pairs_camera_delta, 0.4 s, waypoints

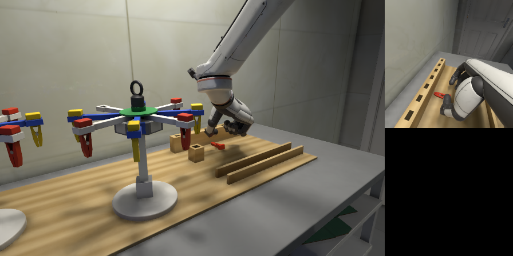R 100 20 849, -22 72 66, 84 -21 50, 19, tips 24 38 154, 24 95 156, 9 62 105, -14 57 94, -30 56 85. Base. Camera 329, -2 -96 -29

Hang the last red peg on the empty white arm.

position x=+2 y=+57 z=+16 rotation rx=+0.9 ry=+2.5 rz=+0.7 thumb thumb_x=+0 thumb_y=+0 thumb_z=+0 index index_x=+0 index_y=+0 index_z=+0 middle middle_x=+0 middle_y=+0 middle_z=+0 ring ring_x=+0 ring_y=+0 ring_z=-1 little little_x=-1 little_y=+0 little_z=-1 | base forward=+0 left=+0 turn_left=+0.0
